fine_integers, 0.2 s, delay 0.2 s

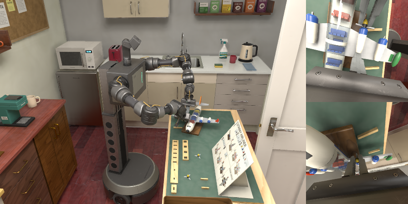R 526 -69 101, 3 68 -73, -100 4 0, 11. L 531 29 103, -1 -16 -99, -100 5 1, 0. Base. Camera 821 -1629 1080, -29 84 -46, 95 32 -2
52634,-6903,10099,-17406,18193,6822,1127,53080,2928,10290,20831,-21832,1600,0,0,0,0

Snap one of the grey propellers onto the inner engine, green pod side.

52607,-7147,10136,-17460,18260,6773,2727,53153,2918,11618,20823,-21820,1618,0,-1,0,-4
